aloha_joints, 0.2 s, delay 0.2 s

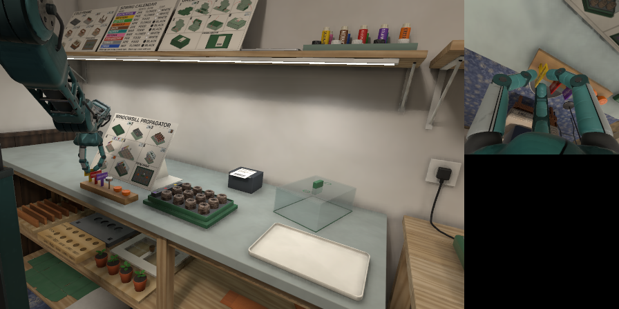R joints -110 49 46 30 -69 129, -174 537 82, 0 0 -100, 92 -39 0, 20, tips 0 -18 152, 16 9 153, -16 9 153. Torso joints 727. Base. Camera 475 -395 421, -9 97 -24, 99 11 7
[-1.926, 0.854, 0.810, 0.524, -1.198, 2.247, 0.13, 0.000, -0.018, 0.152, 0.016, 0.009, 0.153, -0.016, 0.009, 0.153, 0.727, 0.000, 0.000, 0.000]

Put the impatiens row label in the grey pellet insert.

[-1.926, 0.857, 0.765, 0.535, -1.162, 2.221, 0.09, 0.000, -0.016, 0.152, 0.014, 0.007, 0.152, -0.014, 0.009, 0.152, 0.727, 0.000, 0.000, 0.000]
